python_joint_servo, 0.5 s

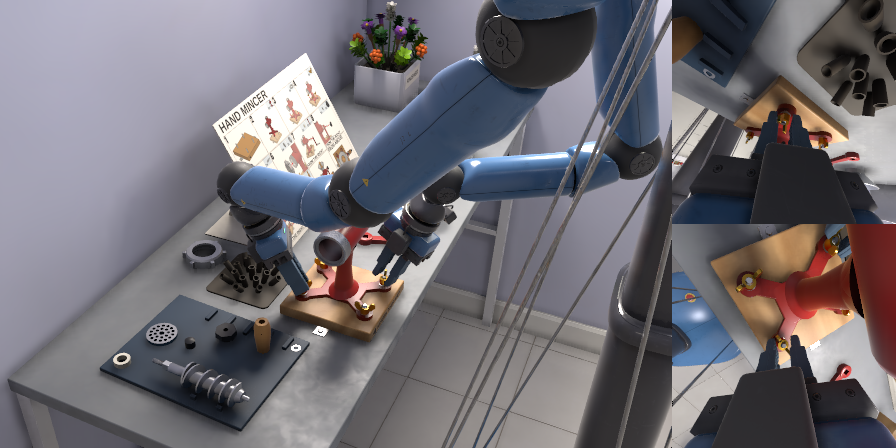R joints -29 -26 113 -6 -65 -46, 330 -102 56, 37 10 -92, 91 -26 34, 20. L joints -22 32 43 16 -97 52, 463 -9 54, -44 -12 -89, 49 -86 -13, 20. Torso joints 845. Base. Camera -40 945 901, 34 -76 -55, -91 -42 1
right.servo_j([-0.505, -0.452, 1.971, -0.106, -1.140, -0.797])
right.gripper.move(0.020)
left.servo_j([-0.392, 0.558, 0.753, 0.284, -1.693, 0.914])
left.gripper.move(0.020)
torso.move(0.845)
base.move(0.000, 0.000, 0.000)

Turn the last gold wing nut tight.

right.servo_j([-0.505, -0.452, 1.969, -0.104, -1.141, 0.257])
left.servo_j([-0.389, 0.563, 0.743, 0.290, -1.691, -0.089])
